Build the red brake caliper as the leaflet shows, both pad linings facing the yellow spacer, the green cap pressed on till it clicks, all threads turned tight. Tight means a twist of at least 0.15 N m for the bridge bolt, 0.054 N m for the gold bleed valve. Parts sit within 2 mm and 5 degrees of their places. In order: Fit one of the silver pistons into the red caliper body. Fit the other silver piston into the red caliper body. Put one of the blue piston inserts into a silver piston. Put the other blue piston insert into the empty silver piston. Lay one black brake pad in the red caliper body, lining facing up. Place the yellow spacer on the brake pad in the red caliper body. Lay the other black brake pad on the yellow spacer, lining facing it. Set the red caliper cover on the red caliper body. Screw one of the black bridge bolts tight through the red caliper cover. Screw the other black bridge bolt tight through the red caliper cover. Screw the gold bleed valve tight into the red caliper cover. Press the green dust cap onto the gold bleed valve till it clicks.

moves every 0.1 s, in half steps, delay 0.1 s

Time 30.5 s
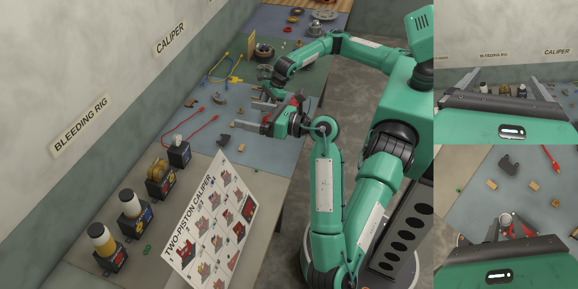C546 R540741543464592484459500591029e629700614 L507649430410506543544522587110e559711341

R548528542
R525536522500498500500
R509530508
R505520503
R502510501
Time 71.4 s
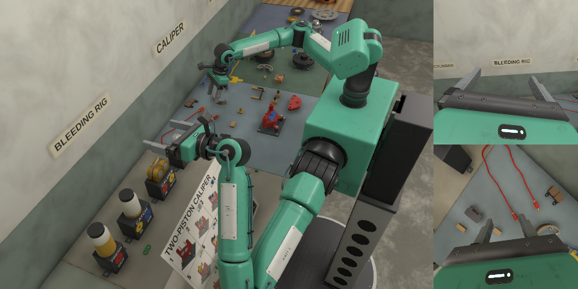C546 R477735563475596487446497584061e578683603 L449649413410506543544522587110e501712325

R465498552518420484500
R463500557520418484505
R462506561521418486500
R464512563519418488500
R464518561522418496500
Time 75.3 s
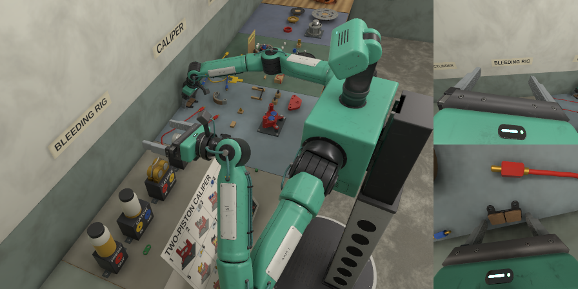C546 R444773604473595516451500413088e549703581 L449649413410506543544522587110e501712325

R502500499500500500460
R504500499500500500460
R504500501500500500490
R504500501500500500490
R502500501500500500490
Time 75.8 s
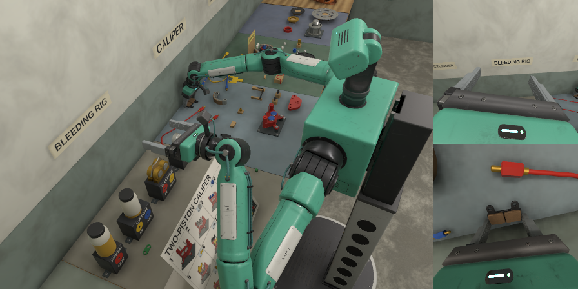C546 R444773604473595515451500413071e549703581 L449649413410506543544522587110e501712325

hold
hold
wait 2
R504482501
R504462501
R508434498
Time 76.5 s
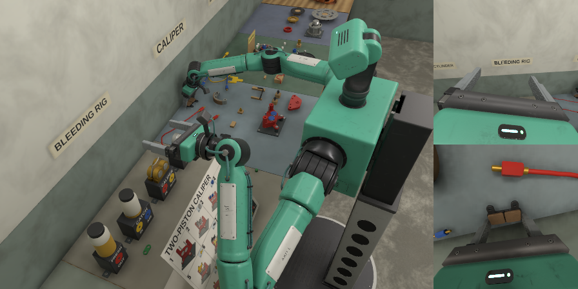C546 R444770605473595515451500413071e550701582 L449649413410506543544522587110e501712325

R518418491500504500500
R546420480500530500500e537442539
R572434468500560500500
R594452460500582500500
R607464452500592500500
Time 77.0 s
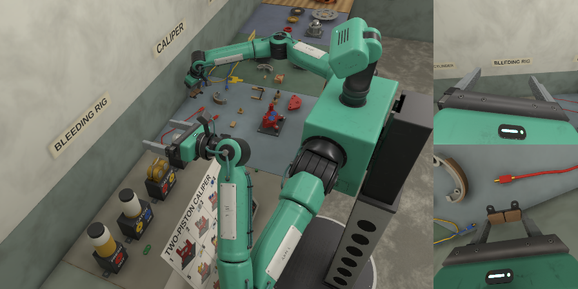C546 R457753598480595524423500437071e561687592 L449649413410506543544522587110e501712325

R614470448499596498500
R616472447498596499500
R618474447499594498500
R619478444499596498500
R619480444499596498500
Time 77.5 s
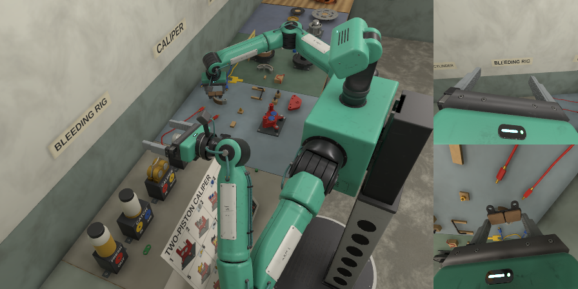C546 R487746584505595531402500518071e571681599 L449649413410506543544522587110e501712325

R619482444500596500500
R621486444500596500500e546498522
R621490444499594498500
R619492444499594498500
R619496442498594499500
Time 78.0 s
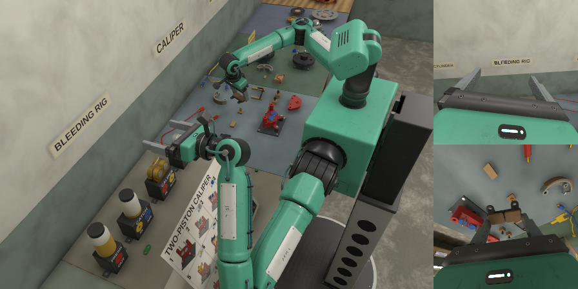C546 R518743569526595517449499586071e585681605 L449648413410506543544522587110e501711325

R619500442498596499500
R615500443498596499500e584506523
R598500450499594498500
R579504458499584498500
R559510468498554499500
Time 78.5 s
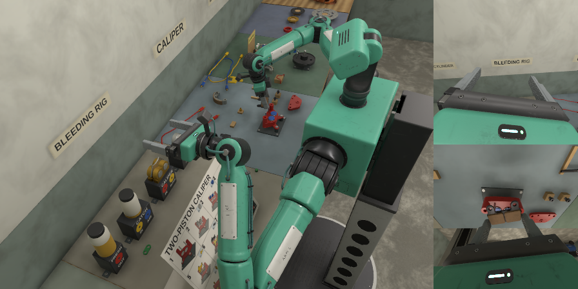C546 R545743556530595491530499595071e606684611 L450648413410506543544522587110e501712325

R544516479498522501500
R526518488500506500500
R511516495
R502510499
hold
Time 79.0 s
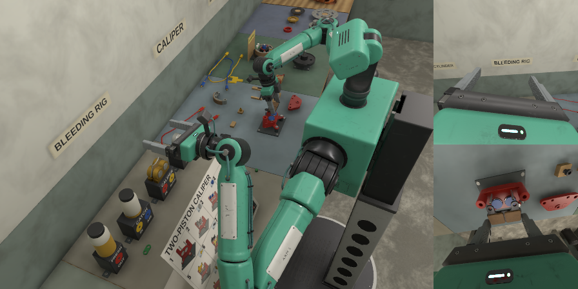C546 R550747553529595488540500592071e611686612 L449649413410506543544522587110e501712325

hold
R502500499
hold
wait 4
R501500502
R501504502
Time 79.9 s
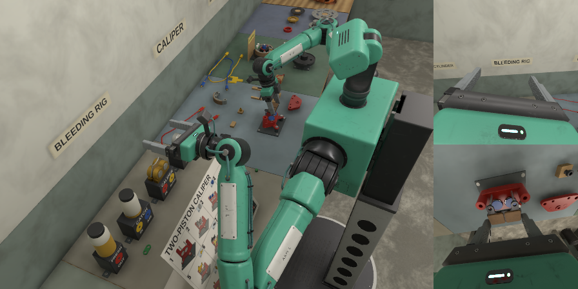C546 R550748553529595488540500592071e611686612 L449649413410506543544522587110e501712325

R500508500
R500510500
R502510499
R502508499
R502508499
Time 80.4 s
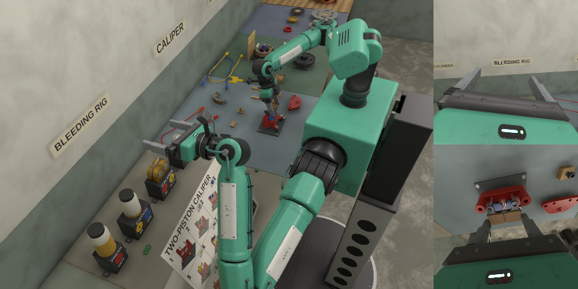C546 R550750553529595488540500592071e611688612 L449649413410506543544522587110e501712325

R502510499
R502512499
R502510499
R502510499
R502508499
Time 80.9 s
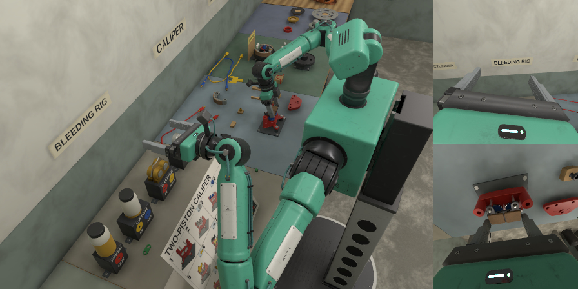C546 R550753553529595488540500592071e611689612 L449649413410506543544522587110e501712325

R502508499
R502510501
R502510501
R502510499e498500501
R502510499e496498499
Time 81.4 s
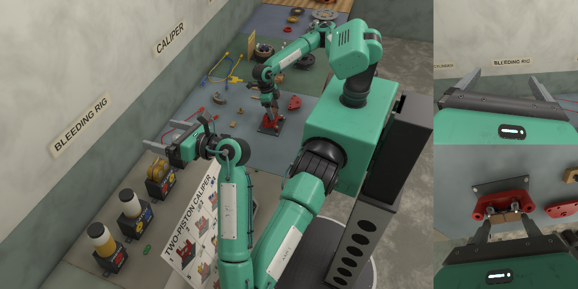C546 R550756553529595488540500592071e610690612 L449648413410506543544522587110e501712325

R502510499
R502506499
hold
R502498499
hold
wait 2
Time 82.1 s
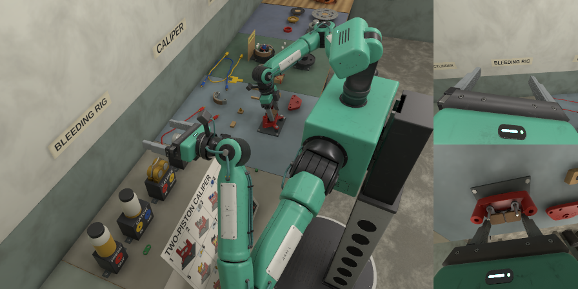C546 R550758553529595488540500592071e610690612 L449649413410506543544522587110e501712325

hold
hold
R502498499500500500510
R502498501500500500507
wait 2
R502492499
R502476499
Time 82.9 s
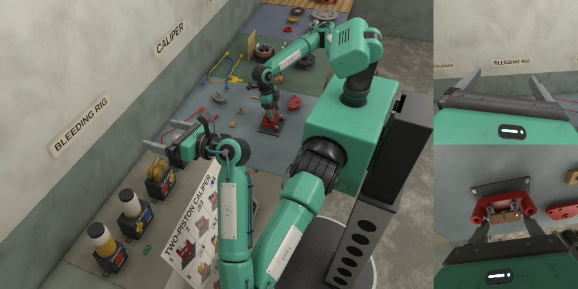C546 R550758553529595488540500592078e610690612 L449649413410506543544522587110e501712325

R502460499
R502450499
R499450511
R491460532501500504500
R478474561503498510500
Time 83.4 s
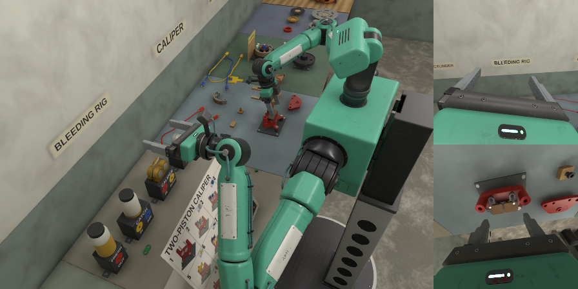C546 R549747555529595488540500592078e613686612 L449649413410506543544522587110e501712325

R464488590505496517500
R455496609509496522500e540494503
R453500616509494524500e534492501
R451500619509494524500
R451502619509494524500
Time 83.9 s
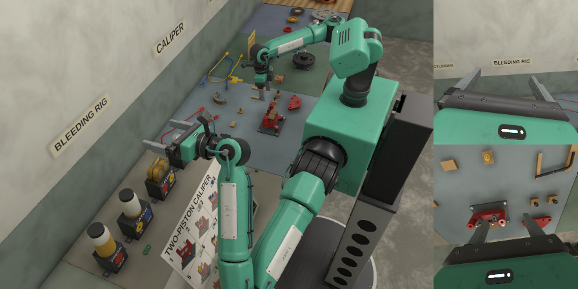C546 R539745580512599494536501593078e621684612 L449649413410506543544522587110e501712325

R451504619509494524500
R451508618509494524500
R451510618509496524500
R451512618509496524500
R451516617509494524500e490508501
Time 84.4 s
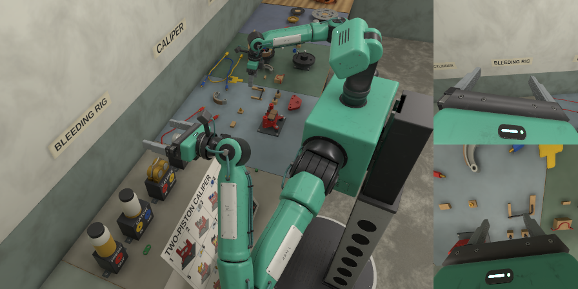C546 R525747612491600501531502595078e624687612 L449648413410506543544522587110e501712325

R453518616509494524500e485506500
R452520614510496526500
R452524612508496527500
R457532600507494525500
R467548580507496517500
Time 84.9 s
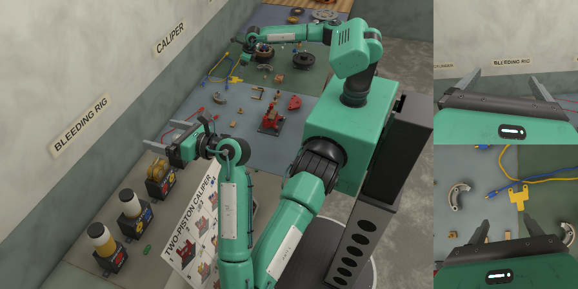C546 R513753642469595507526502596078e618691612 L449648413410506543544522587110e501712325

R477558550505498511500
R488558522
R497548505
R502532499
R501520498
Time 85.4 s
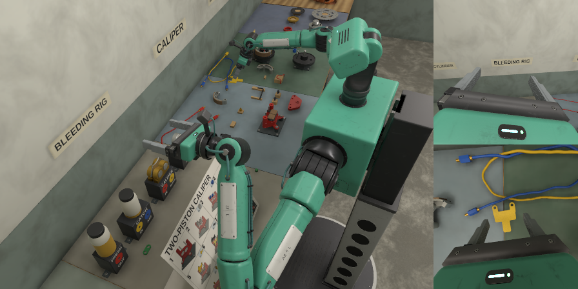C546 R509766652463593509525501597078e614697611 L449648413410506543544522587110e501712325

R499508496
hold
R501500498
hold
hold
hold
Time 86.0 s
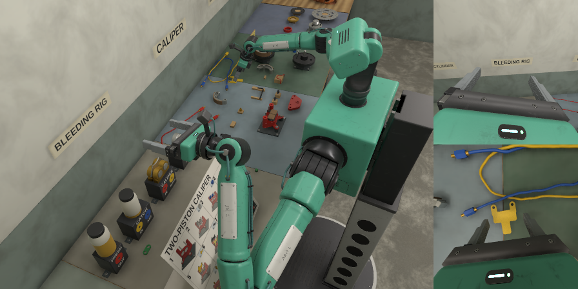C546 R508768651463592509525501597078e614698611 L449648413410506543544522587110e501712325

hold
hold
hold
R501498498
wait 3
R494508495
R490518495
R493522496
R500516500502502499500
R502508499
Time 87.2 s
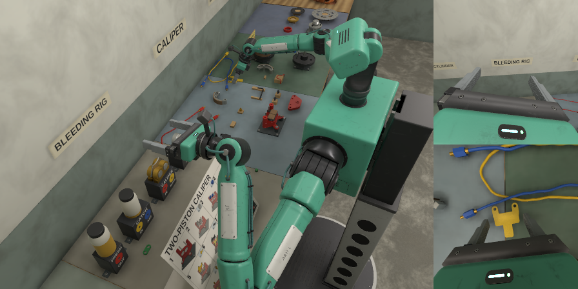C546 R507772651463593509525501597078e611700611 L449649413410506543544522587110e501712325

hold
hold
R502500499500500500460
R502500499500500500460
R502498499500500500460
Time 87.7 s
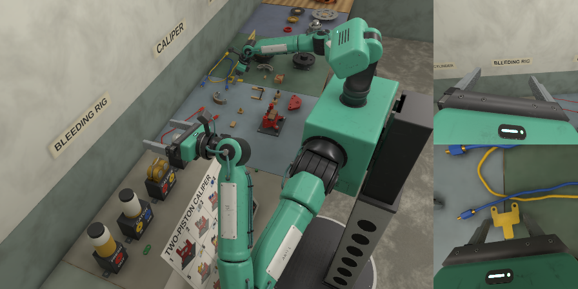C546 R507773651463593510525500597068e611700611 L449648413410506543544522587110e501712325

R502498499500500500490
R501498498500500500490
R501498498500500500490
hold
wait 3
R502482499
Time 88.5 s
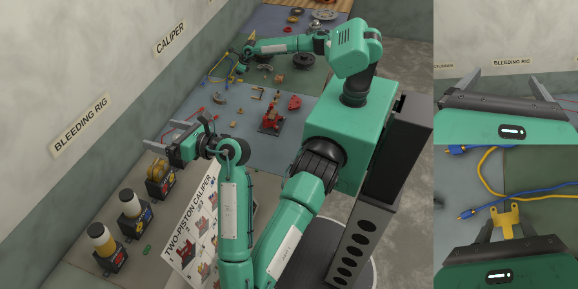C546 R507773651463593510525500597058e611700611 L449648413410506543544522587110e501712325

R502462499
R501440498
R503424491500498500500
R506412469500494500500e520460505
R507410446500490500500
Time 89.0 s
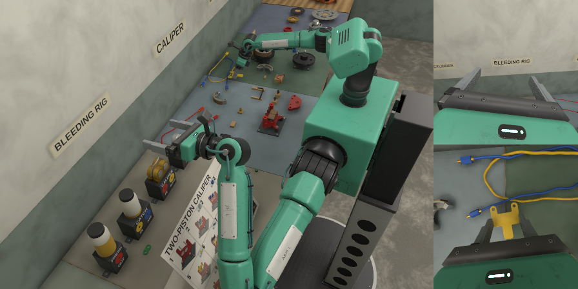C546 R507760650463593510524500597058e615693612 L449648413410506543544522587110e501712325

R510418422500486500500
R511430409498484501500
R513450409498484501500
R512466413500484500500
R511482416499486498500
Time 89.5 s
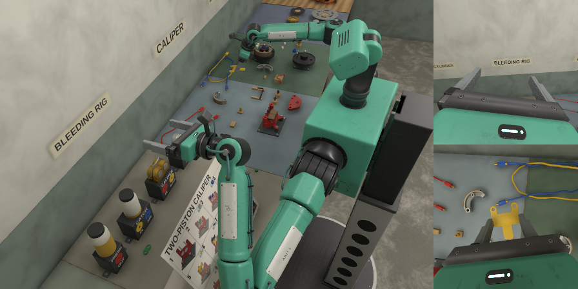C546 R510742629462592505512500599058e624688612 L449648413410506543544522587110e501711325

R510490420498488501500
R509496433498490501500
R508498448500492500500
R504500465500494500500
R503500480
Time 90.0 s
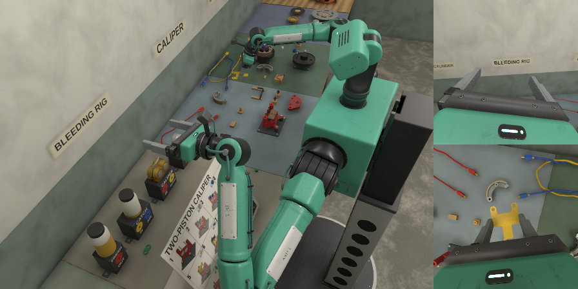C546 R511740611462592501503500600058e626688612 L449648413410506543544522587110e501711325

R503498491
R502498493
hold
hold
R502498499
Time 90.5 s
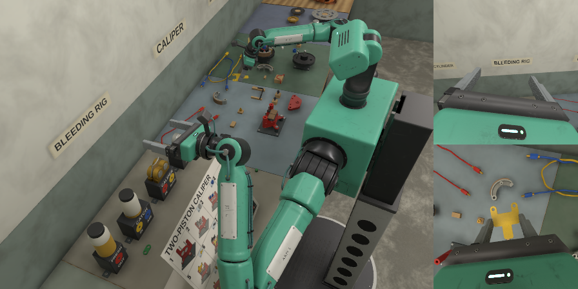C546 R511741609462592501502500600058e626688612 L449648413410506543544522587110e501711325

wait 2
B497506494
B492516484
B486529472
B482539463
B478548455
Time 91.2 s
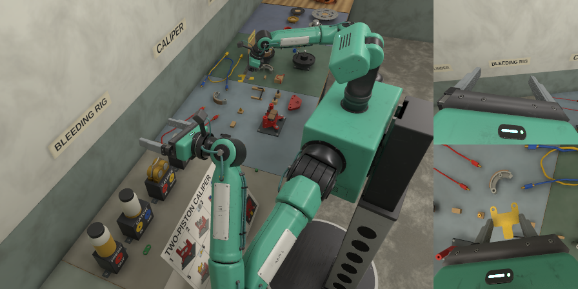C546 R523741604462592503509500600058e637688598 L446648414414506550550522584110e490712321

B476554449
B474558444
B474559443
B475557445
B476553449
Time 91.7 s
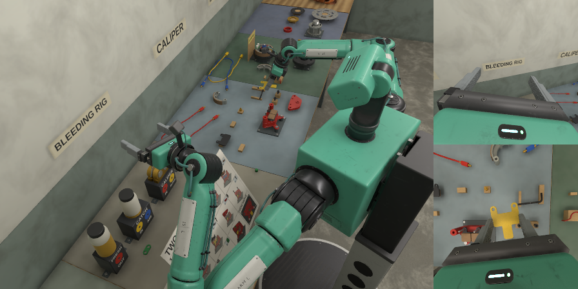C546 R549740584463592511529500596058e660688556 L436648412425506566566522572110e461711314

B479546455
B483536464
B488526474
B493514487
hold
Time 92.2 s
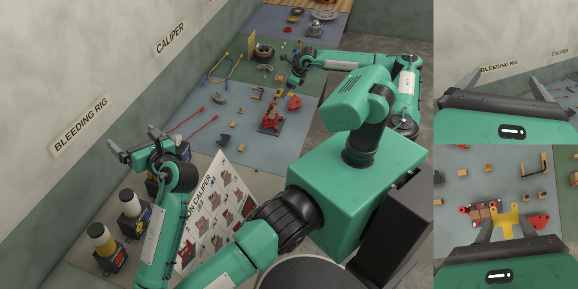C546 R562740571465592515540500592058e669688531 L430649413433506574574522564110e445711312

hold
hold
hold
hold
hold
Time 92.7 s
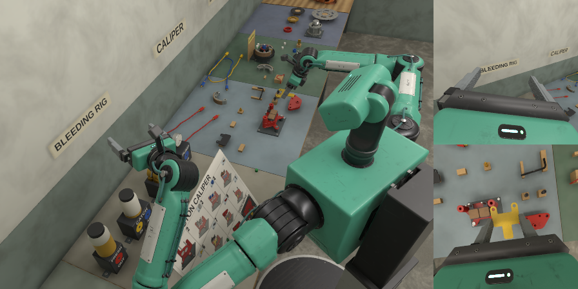C546 R563741571465592515540500592058e670688530 L431648413433506574574522564110e444711312

hold
hold
R502482499
R499464496
R492448486
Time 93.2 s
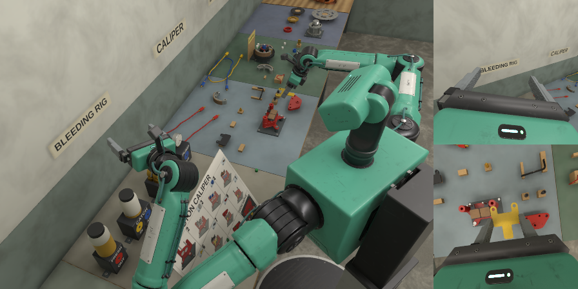C546 R562737571465592515540500592058e670687530 L431648413433506574574522564110e444711312

R480448472
R460480450
R445520434
R447548437499500498500
R458556451e463512514
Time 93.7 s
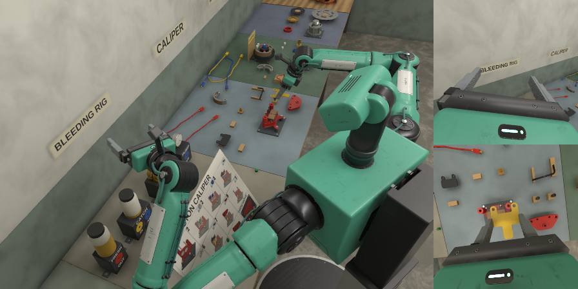C546 R552736558465593515540500592058e663687533 L431649413433506574574522564110e444711312

R475554466e476510509
R488544482
R495528491
R500516497
R502508499
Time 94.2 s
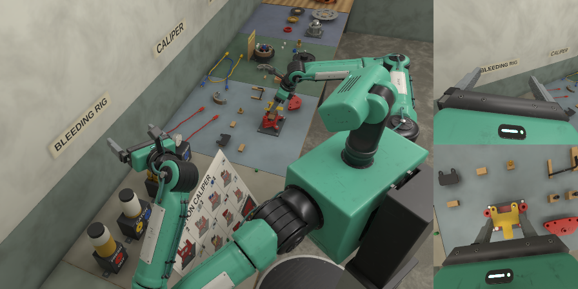C546 R548747554466593515540500592058e659689534 L431648413433506574574522564110e444711312

R503504500
hold
hold
R502498499
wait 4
R503500497
R503506497500502500500
R503510497
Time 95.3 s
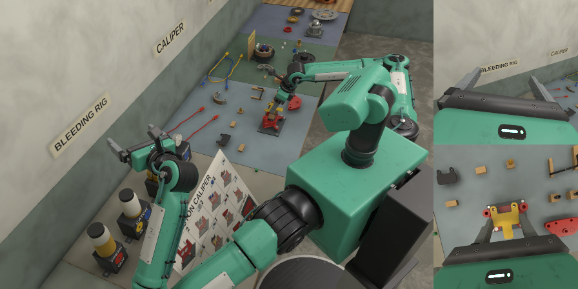C546 R548748554466593515540500592058e660690534 L431649413433506574574522564110e444711312

R500510497
R502510499
R502510499
R503510497
R503510497
